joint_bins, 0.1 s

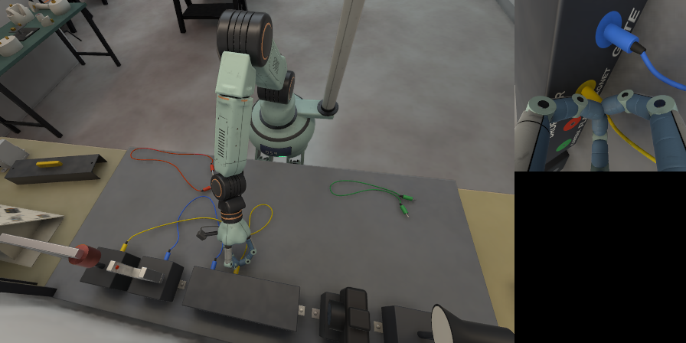R joints 9 23 115 121 17 61, 577 -33 41, 67 14 -73, -74 15 -66, 0, tips 0 -4 130, 9 5 134, -9 5 134. Torso joints 205. Base. Camera 683 114 753, -52 -18 -84, -18 98 -9

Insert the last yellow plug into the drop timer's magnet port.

128 129 126 124 127 132 22 128 128 128 128 128 128 128 128 128 128 128 128 128
